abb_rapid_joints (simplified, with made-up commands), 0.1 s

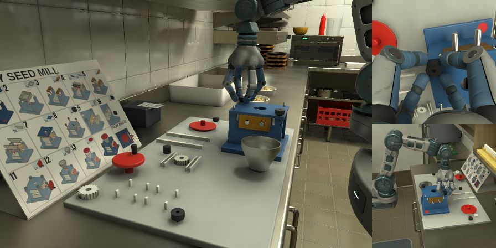R joints 69 -59 10 102 0 68 -134, 477 -215 1002, 0 0 -100, -56 83 0, 33, tips 0 -26 157, 26 0 157, 0 26 157, -25 0 157. Torso joints 574. Base. Camera 308 717 1199, 35 -89 -30, -93 -37 1
MoveAbsJ [68.9,-59.5,10.2,101.7,0.2,67.9,-133.6], v10, fine, tool0;
g_MoveTo 32.8;
Set_thumb [0.0,-26.2,156.8];
Set_index [25.9,0.0,157.2];
Set_middle [0.0,25.6,157.3];
Set_ring [-25.3,0.0,157.0];
Set_torso [574.2];
Set_base [0.0,0.0,0.0];

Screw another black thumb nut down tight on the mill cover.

MoveAbsJ [68.9,-59.6,10.2,101.9,0.2,67.8,-133.6], v20, fine, tool0;
g_MoveTo 31.7;
Set_thumb [0.0,-24.7,156.8];
Set_index [23.9,0.0,157.2];
Set_middle [0.0,23.1,157.3];
Set_ring [-23.4,0.0,157.0];
Set_base [0.2,0.0,0.0];
